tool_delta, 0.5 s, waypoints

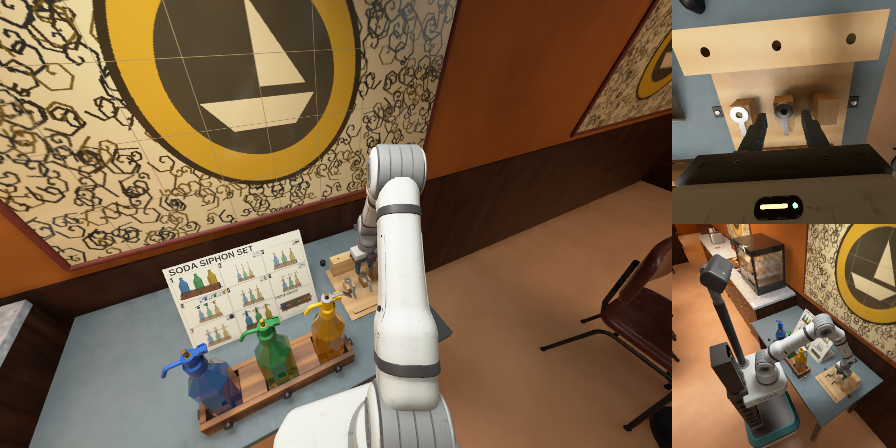R 109 753 616, 0 100 0, 90 0 43, 46. Base. Camera 1578, 0 65 76, 100 0 0

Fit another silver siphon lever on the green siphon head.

R499499526500500501500 B500500500
